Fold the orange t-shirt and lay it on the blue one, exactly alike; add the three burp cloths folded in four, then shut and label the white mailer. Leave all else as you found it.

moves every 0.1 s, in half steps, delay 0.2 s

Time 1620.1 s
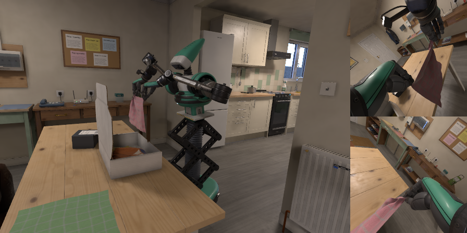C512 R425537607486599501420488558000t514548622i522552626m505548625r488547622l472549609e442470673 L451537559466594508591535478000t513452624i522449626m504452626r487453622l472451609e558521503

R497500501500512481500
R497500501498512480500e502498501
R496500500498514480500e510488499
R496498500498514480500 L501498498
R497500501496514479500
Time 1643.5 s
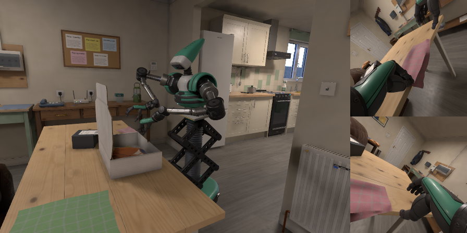C512 R416582612448584485416446489058t515510624i521583625m504583625r487584622l472586609e426501675 L447596559477597505594524477000t513451623i522450626m504452626r487453622l472451609e553543507

R510512503492470516500e500568584
R510512506491470518500e510570592
R510512506493470519500e517560588
R509510505494470517500e525546578
R510512503492470516500e527536568
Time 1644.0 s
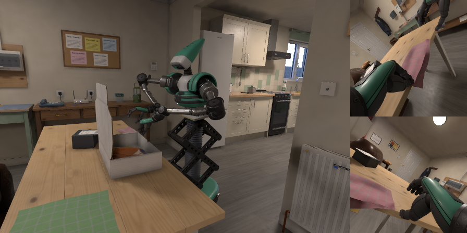C512 R419585612442574465432433472058t515510624i521583625m504583625r487584622l472586609e426515692 L447596559477597505594524477000t513451623i522450626m504452626r487453622l472451609e553543507

R510512503492470516500e527530556
R508514502492472516500e523524547
R508514502493476515500e520522533
R509514501494480513500e514520520 L500498500
R518520494494488510500e505534499
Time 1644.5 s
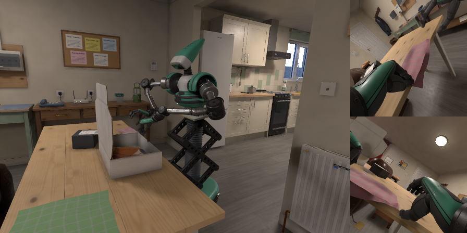C512 R422588612443562446453421460058t515510624i521583625m504583625r487584622l472586609e433524709 L447596559477597505594524477000t513451623i522450626m504452626r487453622l472451609e553543507

R523526486492496509500e499548483
R528530477491498506500e497556470
R531534472492500505500e499558467
R533532469494500506500e503560464
R533530469493500508500e509560466
